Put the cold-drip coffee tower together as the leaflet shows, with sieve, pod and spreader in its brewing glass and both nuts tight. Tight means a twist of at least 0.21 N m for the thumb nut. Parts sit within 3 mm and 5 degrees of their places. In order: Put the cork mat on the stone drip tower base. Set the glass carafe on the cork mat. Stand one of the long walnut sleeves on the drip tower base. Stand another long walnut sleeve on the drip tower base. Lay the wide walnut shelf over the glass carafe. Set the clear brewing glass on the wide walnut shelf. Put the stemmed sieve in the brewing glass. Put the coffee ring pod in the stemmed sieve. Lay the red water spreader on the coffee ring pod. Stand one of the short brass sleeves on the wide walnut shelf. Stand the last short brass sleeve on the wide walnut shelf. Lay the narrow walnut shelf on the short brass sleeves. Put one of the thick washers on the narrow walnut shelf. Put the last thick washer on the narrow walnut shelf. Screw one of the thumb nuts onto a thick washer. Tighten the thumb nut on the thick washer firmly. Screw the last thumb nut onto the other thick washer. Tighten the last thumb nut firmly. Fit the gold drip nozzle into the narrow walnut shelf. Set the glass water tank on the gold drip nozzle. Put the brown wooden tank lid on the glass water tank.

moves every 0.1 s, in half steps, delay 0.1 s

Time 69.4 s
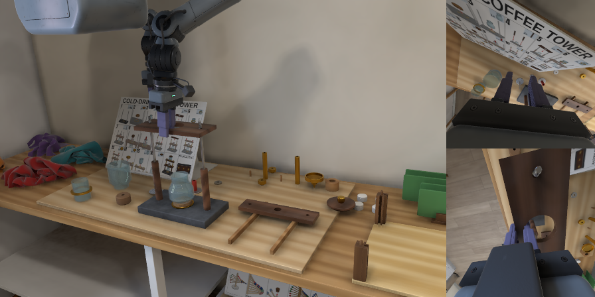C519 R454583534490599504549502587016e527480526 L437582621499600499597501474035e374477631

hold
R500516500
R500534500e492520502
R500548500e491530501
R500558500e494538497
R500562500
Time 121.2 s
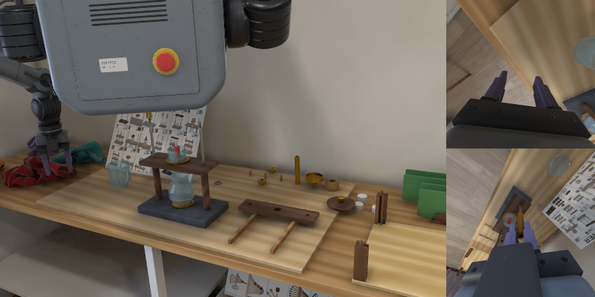C519 R440556553500600500473500596016e511463546 L359618564500600500596500527056e323508514

hold
hold
R500514500
R500532500
R500546500
R500554500e491526512
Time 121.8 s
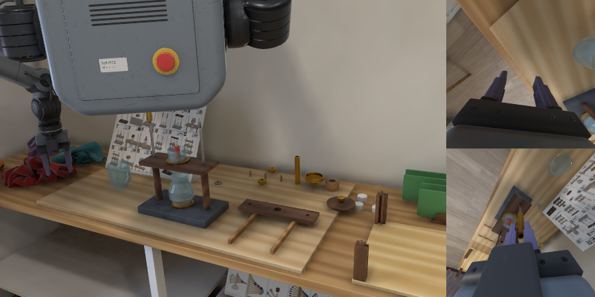C519 R440559553500600500473500596016e510465547 L359618564500600500596500527056e323508514

R500558500e488528511
R500558500e491530512
R500558500
R500556500
R498556501
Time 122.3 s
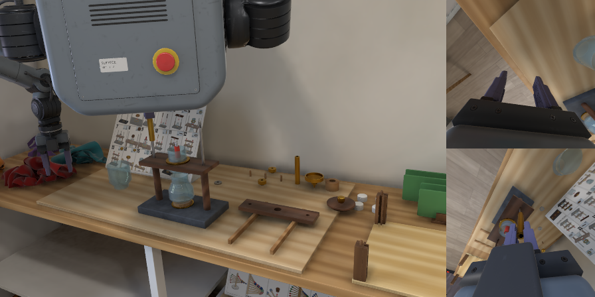C519 R440575553500600500473500596016e507474551 L359618564500600500596500527056e323508514

R498552501
R500540500
R500524500
R501510502
hold
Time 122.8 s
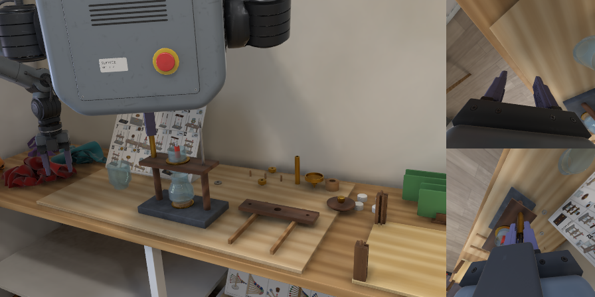C519 R439587553500600500472500596016e505482553 L359618564500600500596500527056e323508514

hold
R500500500500500500514
hold
hold
hold
hold
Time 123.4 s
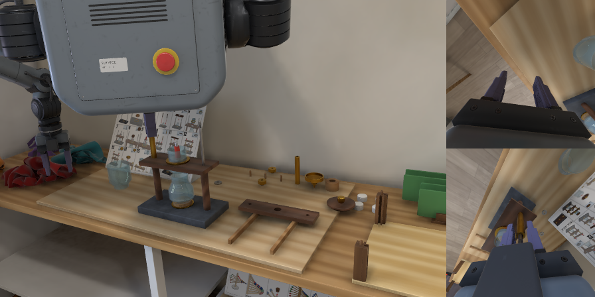C519 R440588553500600500472500596030e505482553 L359618564500600500596500527056e323508514

hold
R500492500
R500474500
R500456500e508466491
R500442500
R502436499
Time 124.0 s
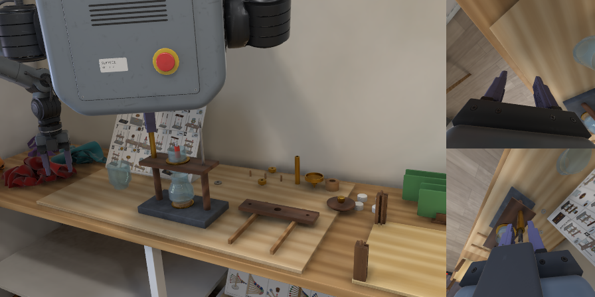C519 R440582553499600500473500596030e506478552 L359618564500600500596500527056e323508514

R507436500
R521452504
R537478509
R559504514500500500505
R578524520e567504505
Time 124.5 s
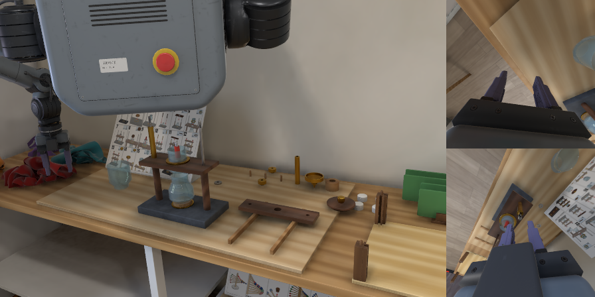C519 R444569554499600500472500596030e513470550 L359618564500600500596500527056e323508514

R591538522e576510504
R601542523e583516503
R607546526e587520499
R607546526e584522493
R605544525e585522488
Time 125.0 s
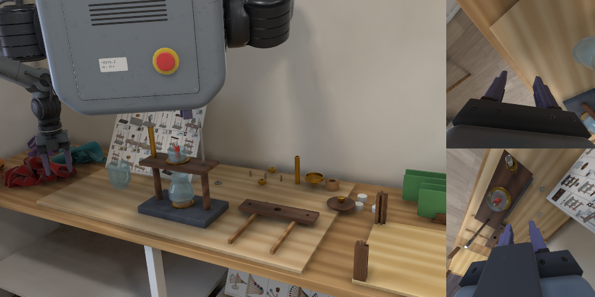C519 R470578560499600500472500596035e535473551 L359618564500600500596500527056e323508514

R606544527e581522484
R607546526e579524480
R607546526e581536476
R607544526500502500500e587554471
R606544524e590564464
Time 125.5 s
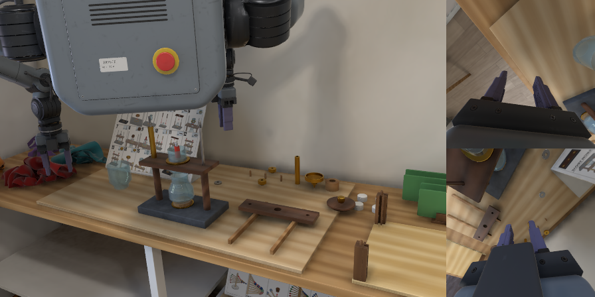C519 R499591567499600500472500596035e558481545 L359618564500600500596500527056e323508514

R607544526e581562460
R607546526e567550459
R607546526e560548456
R606546527e549544460
R603544526e543546462
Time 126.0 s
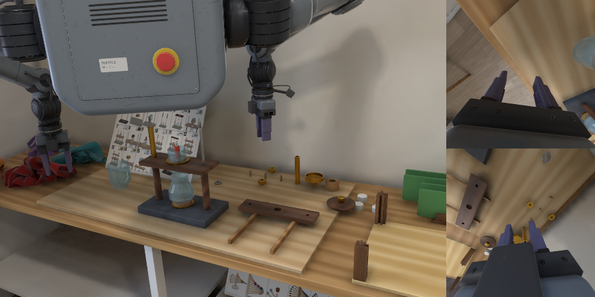C519 R529604574499600500473500596035e579497534 L359618564500600500596500527056e323508514

R597540525e532538468
R582534518
R556522514
R530514508
R512506505
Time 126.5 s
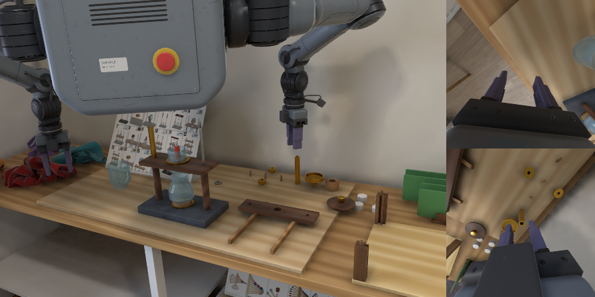C519 R553614579499600500473500596035e586505527 L360618564500600500596500527056e323508514

R503500501
hold
hold
R498516501
R498532501
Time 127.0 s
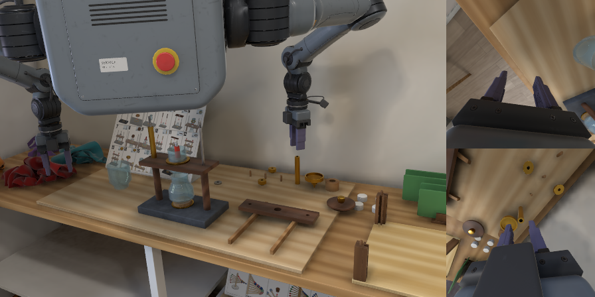C519 R554614580499600500473500596035e587505527 L359618564500600500596500527056e323508514

R497548499
R498556501
R497552499e491538508
R500538500
R502520499
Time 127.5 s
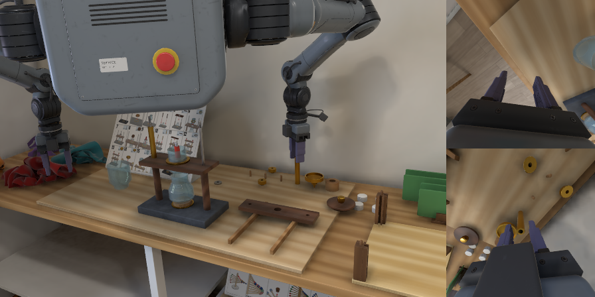C519 R554627580499600500473500596035e584512529 L359618564500600500596500527056e323508514

hold
hold
R500500500499500498465
hold
hold
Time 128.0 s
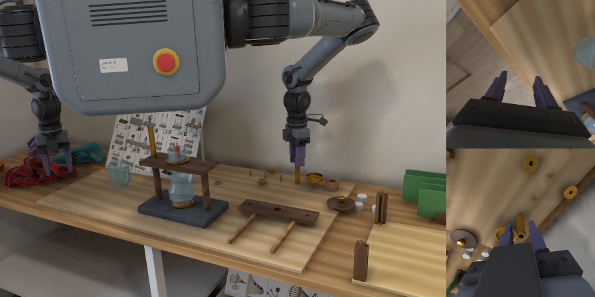C519 R554629580500600500473500596035e583514530 L360618564500600500596500527056e323508514

hold
hold
hold
hold
hold
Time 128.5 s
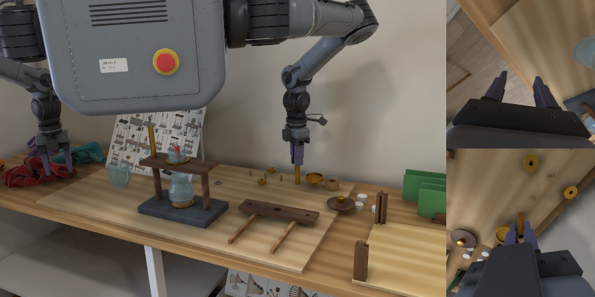C519 R554629580500600499473501596016e583514530 L359618564500600500596500527056e323508514

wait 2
R500484500
R500466500
R500446500
R496436498
R483432491
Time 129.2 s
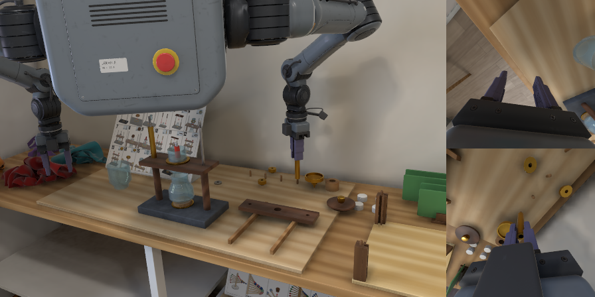C519 R554622580500600500473500596016e585511528 L359618564500600500596500527056e323508514

R468432481500500500500
R452436468
R438438460e502472496
R427436454e496468505
R422434453 Le498502497
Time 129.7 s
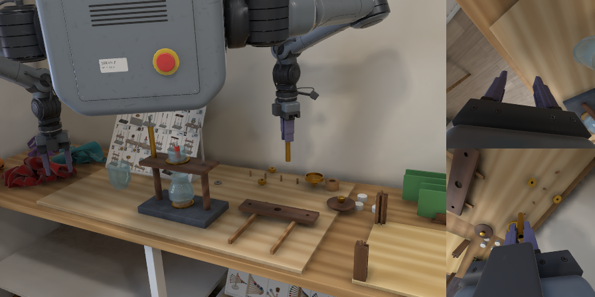C519 R544604573500600500473500596016e588503524 L359618564500600500596500527056e323508514

R419432452e486472515
R420432449e474448522
R419430452e465424527
R420430449e456426528
R420430449e452426525
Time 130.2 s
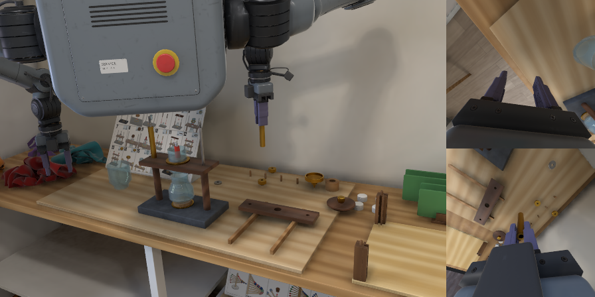C519 R522585560500600501473499596016e583491529 L359618564500600500596500527056e323508514

R422432448e448432523
R420432449e446442522
R418432450e443448521
R418430450e439446519
R421430451e436446514
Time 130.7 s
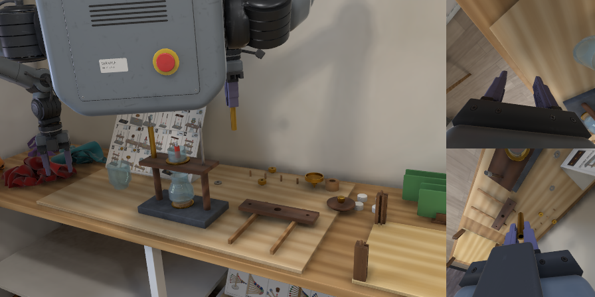C519 R500566546500600501473499596016e569473535 L359618564500600500596500527056e323508514

R425436453e438450508
R431444457e442456503
R446456466e457466502
R465470479e472478500
R483486491
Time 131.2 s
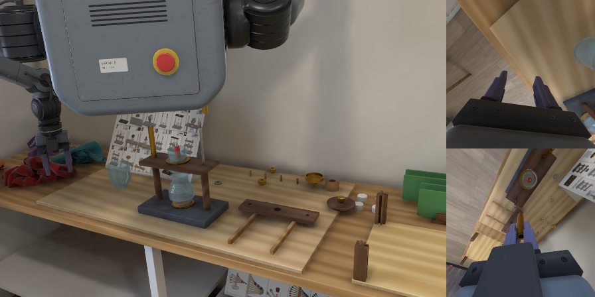C519 R482551535500600501473499596016e553460537 L359618564500600500596500527056e323508514

R494496497
R497500499498500501500
hold
R499502498
R498510492
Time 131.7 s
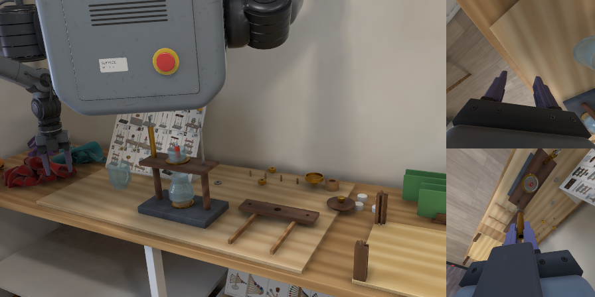C519 R479548533500600500473500596016e551459538 L359618564500600500596500527056e323508514

R495522484
R495530487
R496530493
R499524498
R502514499
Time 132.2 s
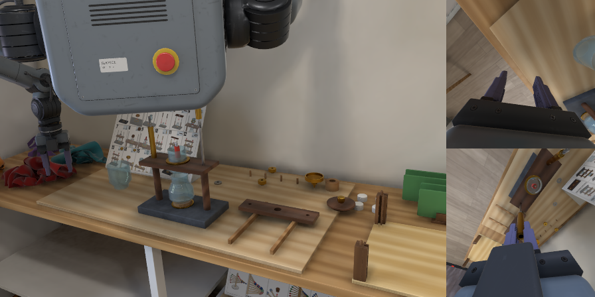C519 R478554531500600500473500596016e549462541 L359618564500600500596500527056e323508514

R502510499
hold
hold
R502494499
R502480499
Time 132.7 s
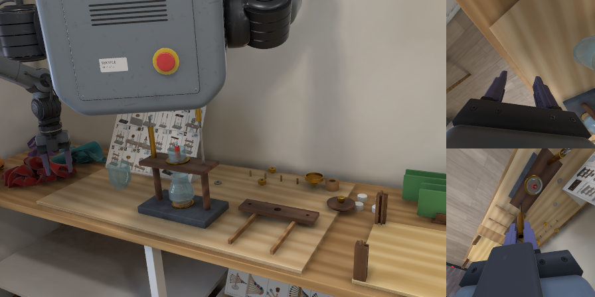C519 R478555531500600500473500596016e548462541 L359618564500600500596500527056e323508514

R503468501
R501466502
R500478500
R500492500
hold
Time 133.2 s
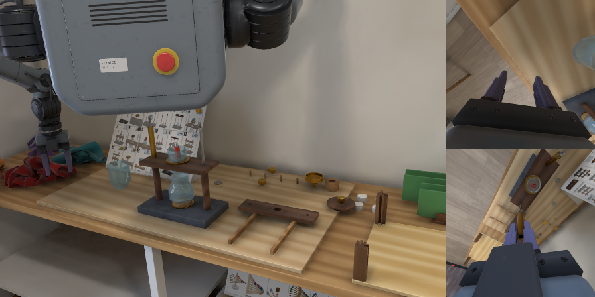C519 R479548531500600500473500596016e550460538 L359618564500600500596500527056e323508514

hold
R500514500e497500502
R501528502503500501500
R501532502
R500528500
R500520500
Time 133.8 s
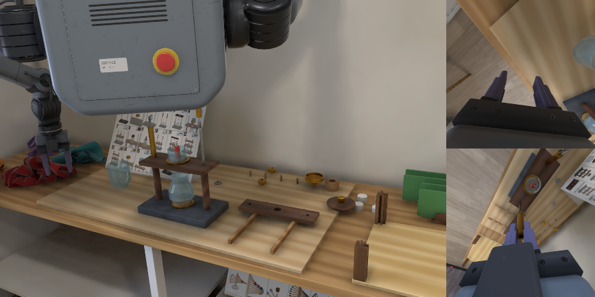C519 R479553531499600501473499596016e549461540 L359618564500600500596500527056e323508514

R500512500
hold
hold
hold
R500514500
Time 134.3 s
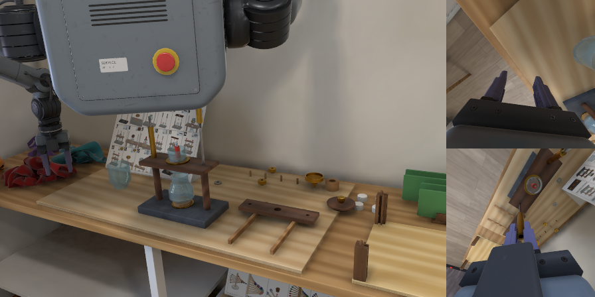C519 R479556531499600501473499596016e548463541 L359618564500600500596500527056e323508514

R500532500
R500546500
R500554500
R500556500
R500556500e483532519
